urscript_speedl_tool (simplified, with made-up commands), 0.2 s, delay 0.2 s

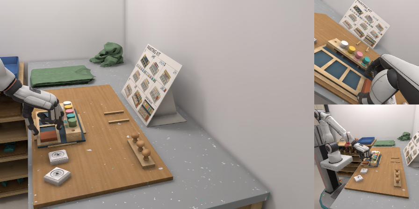R -393 559 1025, 6 100 3, 93 -7 35, 39, tips 22 25 177, 30 109 178, 1 62 105, -16 57 94, -31 56 85. Base. Camera 1416, 2 40 92, 100 -4 0

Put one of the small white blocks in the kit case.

speedl(in_tool([-0.029, -0.001, 0.005, 0.00, 0.00, 0.00]), a=5)
rq_move(183)
set_thumb([0.000, 0.000, 0.000])
set_index([-0.010, 0.001, 0.001])
set_middle([0.000, 0.000, 0.000])
set_ring([0.000, 0.000, 0.000])
set_little([0.000, 0.000, 0.000])
set_base([0.000, 0.000, 0.00])
